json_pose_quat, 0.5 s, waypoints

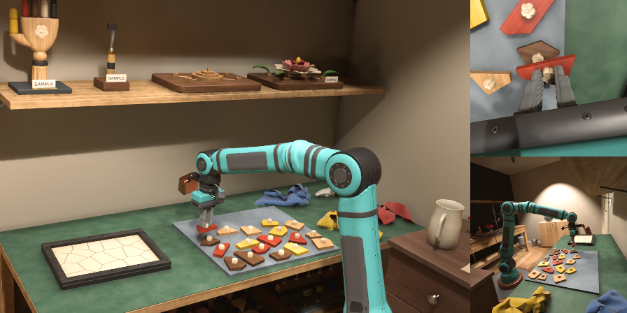R 744 118 91, 0 0 -100, -13 99 0, 17. Camera -677 1107 896, 76 -58 -30, -58 -81 10
{"arm": {"position": [0.744, 0.118, 0.091], "rotation": [0.002, 0.066, -0.998, 0.002], "gripper": 0.017}}

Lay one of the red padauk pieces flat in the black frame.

{"arm": {"position": [0.779, 0.291, 0.093], "rotation": [0.002, -0.255, -0.967, 0.002], "gripper": 0.000}}
